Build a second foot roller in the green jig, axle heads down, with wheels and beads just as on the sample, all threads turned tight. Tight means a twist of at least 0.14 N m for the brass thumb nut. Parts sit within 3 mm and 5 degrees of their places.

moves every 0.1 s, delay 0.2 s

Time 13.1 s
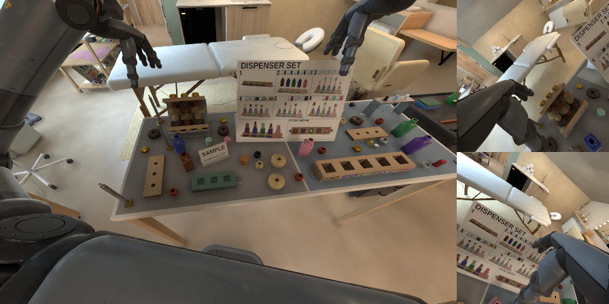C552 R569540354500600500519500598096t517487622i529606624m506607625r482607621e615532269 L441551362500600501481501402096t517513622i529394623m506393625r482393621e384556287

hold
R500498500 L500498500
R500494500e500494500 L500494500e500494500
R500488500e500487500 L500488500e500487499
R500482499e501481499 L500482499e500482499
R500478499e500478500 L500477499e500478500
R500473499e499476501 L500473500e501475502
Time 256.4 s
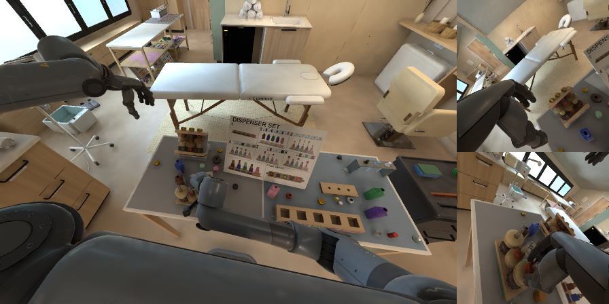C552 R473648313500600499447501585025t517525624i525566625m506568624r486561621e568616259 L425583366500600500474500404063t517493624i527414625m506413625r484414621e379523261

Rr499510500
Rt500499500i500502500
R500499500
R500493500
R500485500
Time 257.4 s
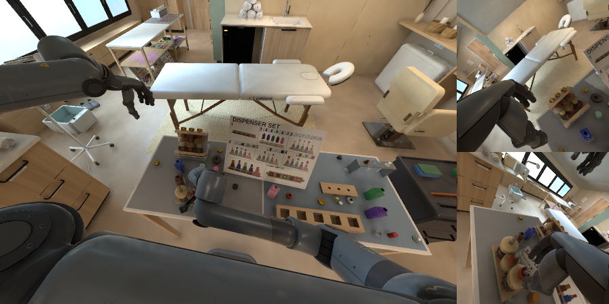C552 R474635314500600500447500585038t516519624i526574625m506574625r485574621e568614263 L425583366500600500474500404063t517493624i527414625m506413625r484414621e380523261

R542498529500501500500
R545500530500502500500
R544500530
R543500530500502500500
R543501530
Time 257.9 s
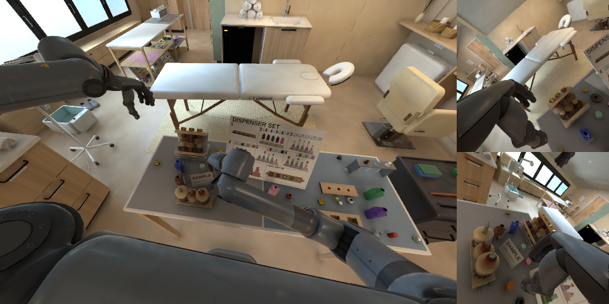C552 R497632330500600499450500586044t516516624i526577625m506577625r485577621e582610262 L425583366500600500474500404063t517493624i527414625m506413625r484414621e379523261

R544501529500502499500
R544501527
R543502522500502500500
R543504516
R542505508500502500500
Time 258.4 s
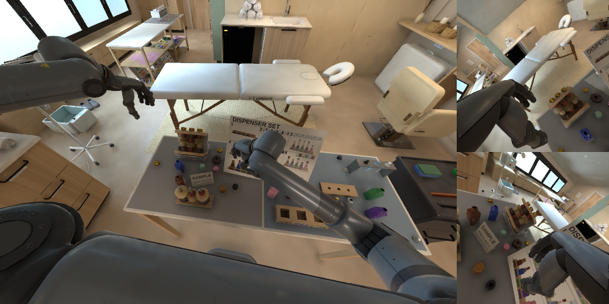C552 R519633344500600499452501588044t516516624i526577625m506577625r485577621e593604260 L425583366500600500474500404063t517493624i527414625m506413625r484414621e379523261

R542506502501502500500
R541508495501502500500
R540510489500502500500
R540512482
R540513477500502499500
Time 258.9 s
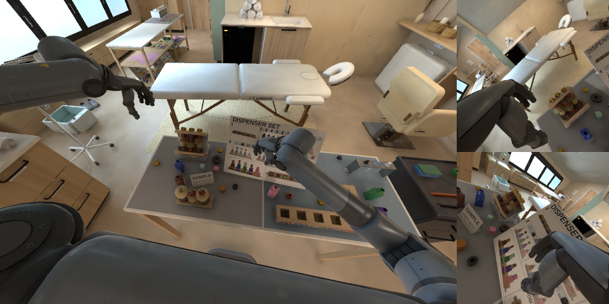C552 R543636345500600500455500589044t516516624i526577625m506577625r485577621e604601248 L425583366500600500474500404063t517493624i527414625m506413625r484414621e379523261

R540514471
R539514468500502500500
R538515468500502500500e517480458
R536517469499502500500
R529521476499502500500
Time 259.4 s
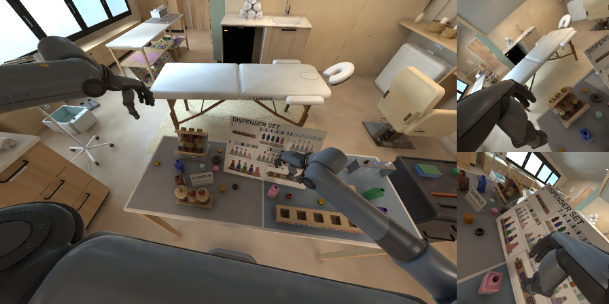C552 R564644330500600500458500591044t516516624i526577625m506577625r485577621e614593225 L425583366500600500474500404063t517493624i527414625m506413625r484414621e379523261

R521526483
R511530491
R504531496
R501525499
R500516500
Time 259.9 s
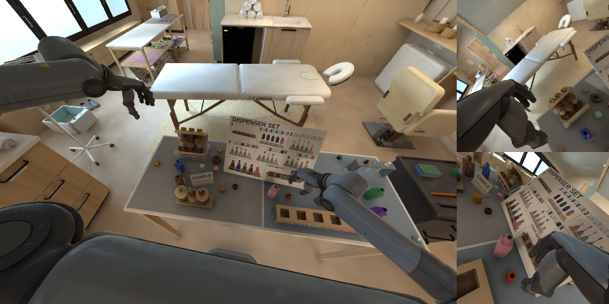C552 R576657320500600499460501592044t516516624i526577625m506577625r485577621e614591216 L425583366500600500474500404063t517493624i527414625m506413625r484414621e379523261

R499507500
hold
R500500500
hold
hold
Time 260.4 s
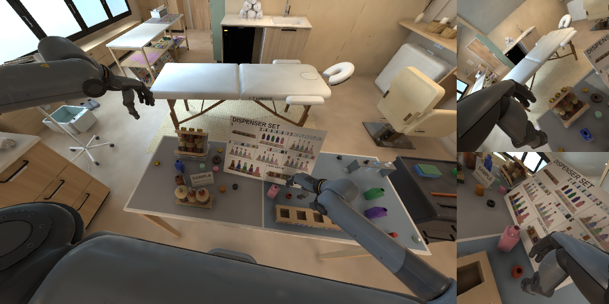C552 R576664320500600499460501592044t516516624i526577625m506577625r485577621e613593216 L425583366500600500474500404063t517493624i527414625m506413625r484414621e379523261

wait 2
R497506498
R493513497
R493520497
R496522497
R498518499
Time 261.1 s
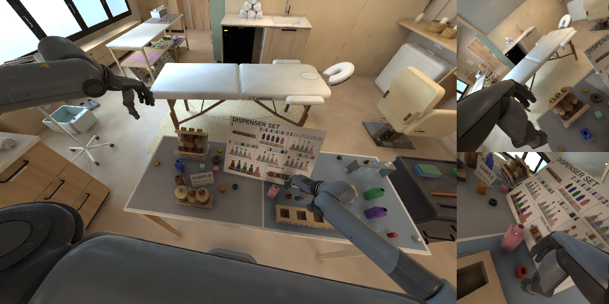C552 R574669319500600499460501592044t516516624i526577625m506577625r485577621e611596216 L425583366500600500474500404063t517493624i527414625m506413625r484414621e379523261

R499512500
R500505500
hold
hold
Rt500504500i500497500m500497500r500497500
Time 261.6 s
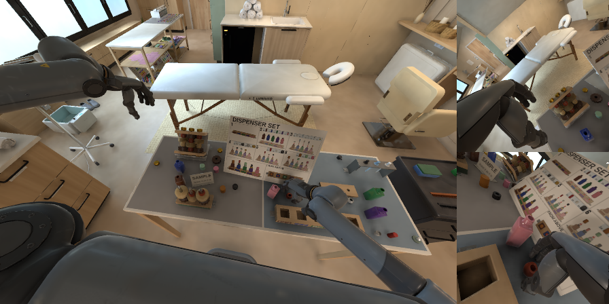C552 R573675318500600499460501592044t516516624i526577625m506577625r485577621e608599216 L425583366500600500474500404063t517493624i527414625m506413625r484414621e379523261

Rt500510500i499492500m500492500r501491500
Rt500513500i499488500m500488500r501488500
Rt500512500i499488500m500488500r501488500
Rt500502500i500497500m500498500r501494500
Rt501503499i500499499m500500499r500496500
Rt501508497i500498498
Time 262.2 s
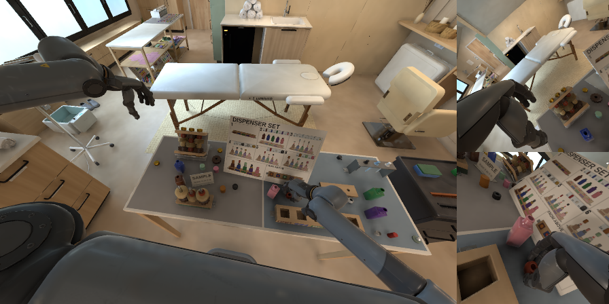C552 R573674318500600499460501592023t516526624i525566625m506566625r486564621e609599216 L425583366500600500474500404063t517493624i527414625m506413625r484414621e379523261

Rt501510497i500496499m500498499
Rt501508498i500495499
Rt501504499i500496499m500497499r500499500
Rm500496499
hold
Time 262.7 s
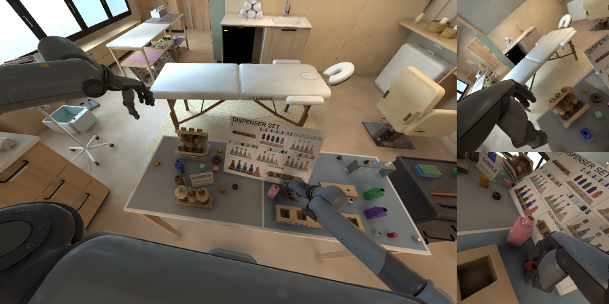C552 R573674318500600499460501592022t517529623i525567625m506568625r486562621e608599216 L425583366500600500474500404063t517493624i527414625m506413625r484414621e379523261

Rm500497499
R500499500
R500494500
R500487500
R500475500
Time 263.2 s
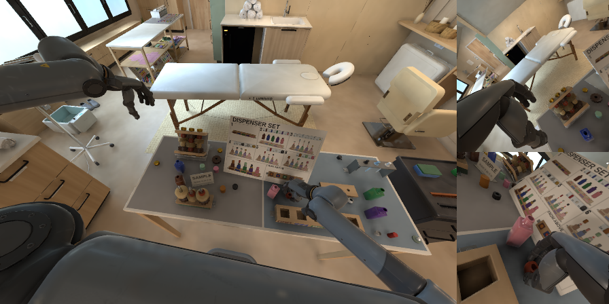C552 R573674318500600499460501592022t517528623i525566624m506566624r486561621e609598216 L425583366500600500474500404063t517493624i527414625m506413625r484414621e379523261

R500465500
R500460500
R499458500t500507499
R495460502t500508498i500496499
R489464504500499500500t500509498i500495499
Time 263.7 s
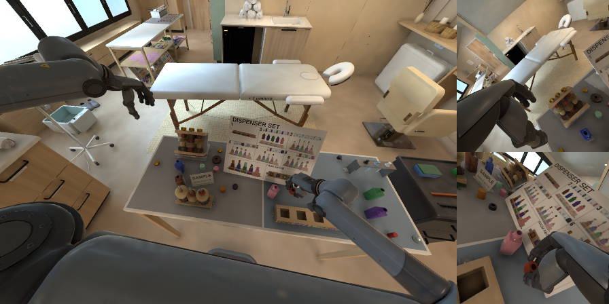C552 R573657319501600500460500592022t517528623i525566624m506566624r486561621e615591215 L425583366500600500474500404063t517493624i527414625m506413625r484414621e379523261

R482470506500497500500
R474476509500496500500m500497499
R465483512500496500500
R458487515500495500500
R453490516500494500500
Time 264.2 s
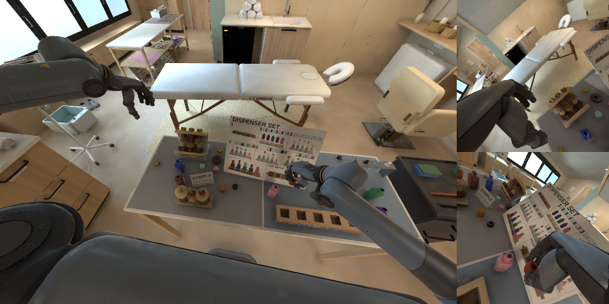C552 R563640322501600500456500590021t516528623i525566624m506567624r486561621e615591223 L425583366500600500474500404063t517493624i527414625m506413625r484414621e379523261

R451492517500494501500
R450493516500494501500
R450493513500494500500
R450493510500494500500
R450493507500494500500
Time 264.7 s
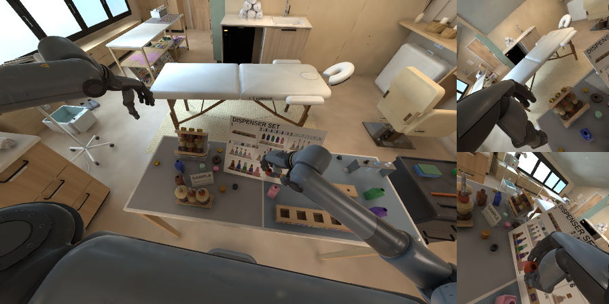C552 R537636331500600499447501585021t516528623i525566624m506567624r486561621e605601245 L425583366500600500474500404063t517493624i527414625m506413625r484414621e379523261

R450493503500494500500
R450493501501494500500
R450493497501494501500
R450493494500494501500
R450493491500494500500
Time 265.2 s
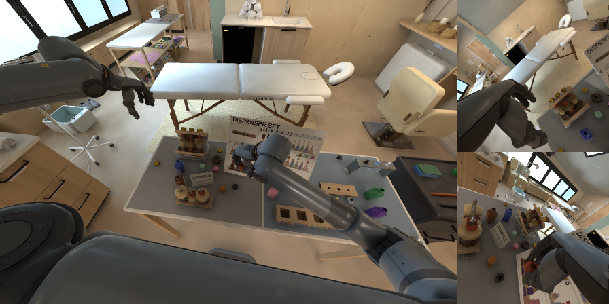C552 R509632334501600499438501578021t516528623i525566624m506567624r486561621e590605262 L425583366500600500474500404063t517493624i527414625m506413625r484414621e379523261

R450493488500494500500
R450493485500494501500t502508498m500496499
R451494484501495501500
R450493484501495501500e467497517
R450493484500494500500e471487524
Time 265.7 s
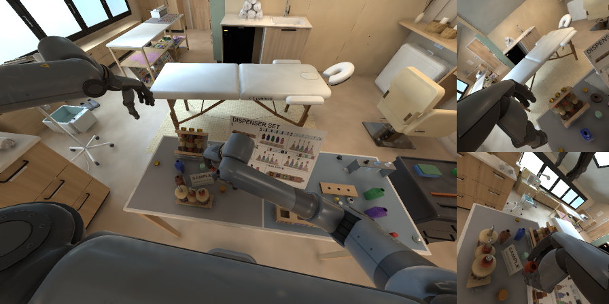C552 R481628329500600499429501571021t516528623i525566624m506567624r486561621e573607272 L425583366500600500474500404063t517493624i527414625m506413625r484414621e379523261

R451494484500494500500e470486523
R454496485500495501500e468491514
R469506489500496501500
R486514494
R497511498
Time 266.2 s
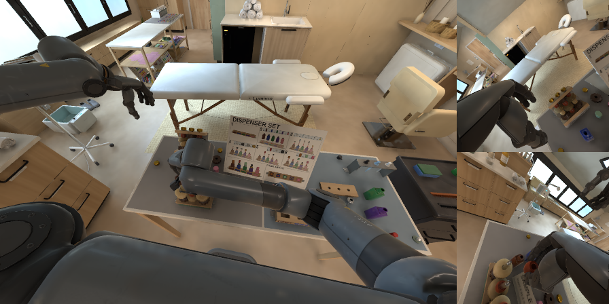C552 R454627320501600499422501563021t517528623i525566624m506567624r486561621e557602281 L425583366500600500474500404063t517493624i527414625m506413625r484414621e380523261

Rt501505499i500497499m500498499
R501500500
hold
hold
hold
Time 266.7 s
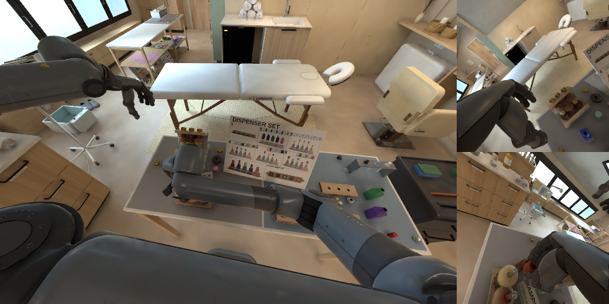C552 R453630320500600500422500562022t517528623i525566624m506567624r486561621e556602281 L425583366500600500474500404063t517493624i527414625m506413625r484414621e379523261

hold
R501500500
hold
hold
R498504497
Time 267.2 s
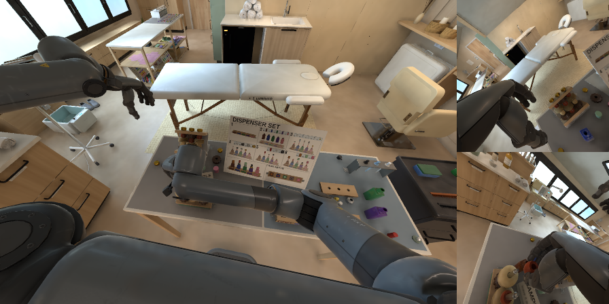C552 R453630320500600500422500562022t517528623i525566624m506567624r486561621e556602281 L425583366500600500474500404063t517493624i527414625m506413625r484414621e379523261

R496509493
R496512492
R496512493
R498511496
R500510499
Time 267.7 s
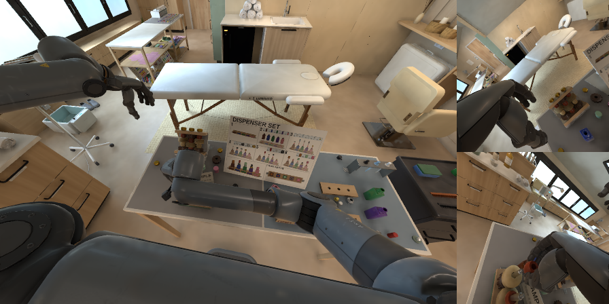C552 R451635317500600500422500562022t517528623i525566624m506567624r486561621e556604279 L425583366500600500474500404063t517493624i527414625m506413625r484414621e379523261

R500510500
R500511500
R500517500
R501523500
R501521500
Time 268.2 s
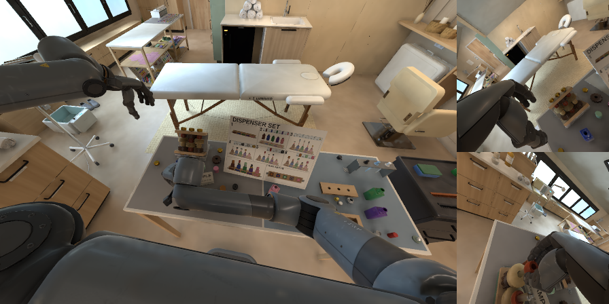C552 R451641317500600500422500562022t517528623i525566624m506567624r486561621e556606277 L425583366500600500474500404063t517493624i527414625m506413625r484414621e379523261

R500515499
R500507500
hold
hold
hold
